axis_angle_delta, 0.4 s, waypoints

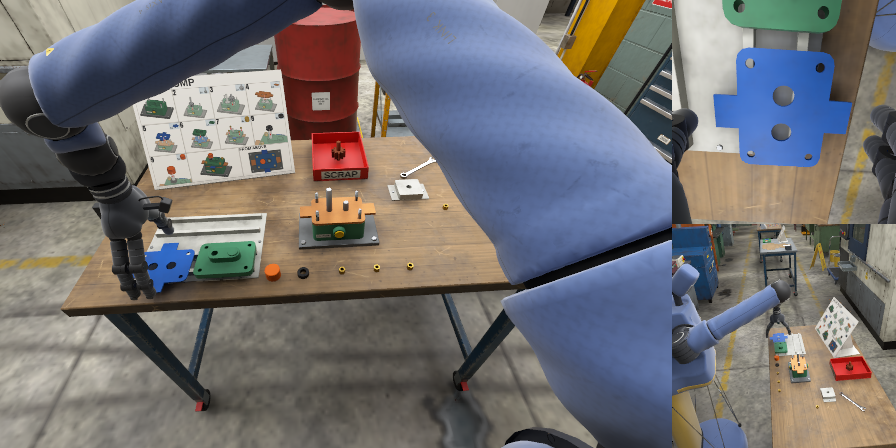R 640 277 57, 0 1 -100, -99 14 0, 152, tips 0 -89 177, 15 87 178, -15 87 178. Base. Head -12 45. Camera 137 -18 586, 69 -15 -71, -21 -98 0

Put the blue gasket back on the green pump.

position: 0.0 -0.1 -3.0; gripper: 15.2; thumb: 0.0 0.0 0.0; index: 0.0 0.1 0.0; middle: 0.0 0.0 0.0
